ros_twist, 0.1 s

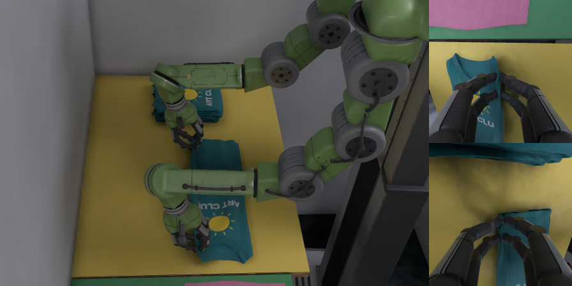R 419 -189 31, -30 -2 -95, -95 -8 30, 0, tips 18 -3 146, 18 12 147, -18 10 147, -18 -6 147. L 393 181 32, -32 -3 -95, 94 8 -32, 0, tips 18 3 147, 18 -12 147, -18 -10 147, -18 6 147. Base. Camera 406 1102 1293, -3 -71 -70, -100 -1 6

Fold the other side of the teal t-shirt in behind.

right_twist: {linear: {x: 0.033, y: 0.003, z: -0.011}, angular: {x: -0.01, y: 0.05, z: 0.01}}
right_gripper: {position: 0.000}
right_thumb: {thumb_x: 0.000, thumb_y: 0.000, thumb_z: 0.000}
right_index: {index_x: 0.000, index_y: 0.000, index_z: 0.000}
right_middle: {middle_x: 0.000, middle_y: 0.000, middle_z: 0.000}
right_ring: {ring_x: 0.000, ring_y: 0.000, ring_z: 0.000}
left_twist: {linear: {x: 0.028, y: 0.002, z: -0.022}, angular: {x: -0.01, y: 0.15, z: 0.01}}
left_gripper: {position: 0.000}
left_thumb: {thumb_x: 0.000, thumb_y: 0.000, thumb_z: 0.000}
left_index: {index_x: 0.000, index_y: 0.000, index_z: 0.000}
left_middle: {middle_x: 0.000, middle_y: 0.000, middle_z: 0.000}
left_ring: {ring_x: 0.000, ring_y: 0.000, ring_z: 0.000}
cmd_vel: {linear: {x: 0.000, y: 0.000}, angular: {z: 0.00}}
